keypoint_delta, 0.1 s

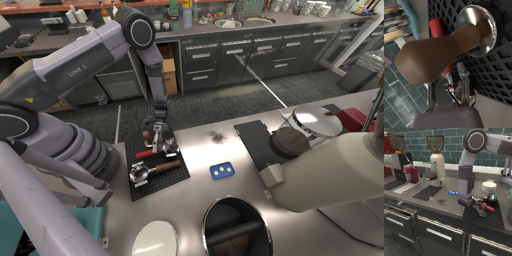R -151 505 255, -8 51 -85, 16 85 50, 40. Camera 557, 0 81 59, 100 0 0

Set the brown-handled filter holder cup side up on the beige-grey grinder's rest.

R501494510500500500500500500
